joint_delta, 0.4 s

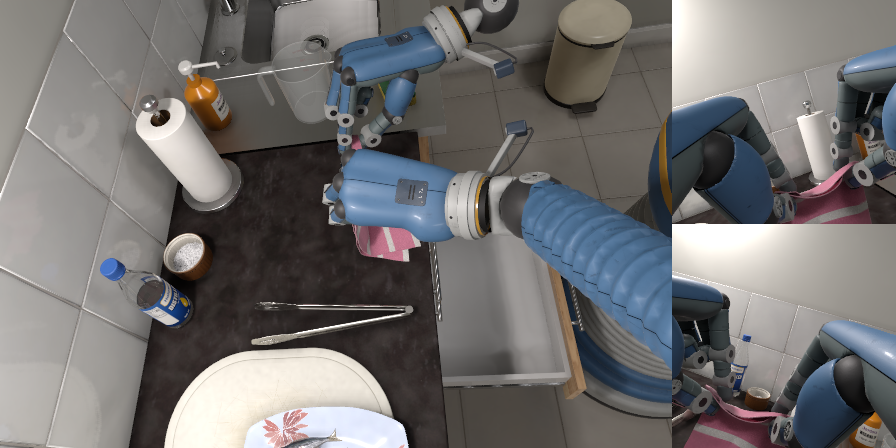R joints 123 28 42 119 4 53 -35, 765 -46 1098, 52 37 -77, 82 3 57, 0, tips 27 51 197, 32 75 198, 11 72 101, -18 69 90. L joints 123 30 42 119 4 52 -37, 766 58 1095, 52 -36 -77, -82 4 -57, 0, tips 23 -51 196, 32 -74 197, 11 -72 101, -19 -69 90. Torso joints 287. Camera 645 490 1774, 18 -48 -86, -98 0 -20

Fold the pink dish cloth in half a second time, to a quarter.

R416479505413454480515500t503526491i505474487m500500501r500500500 L421481501412445470523500t507474492i505525488m500500499r500500500
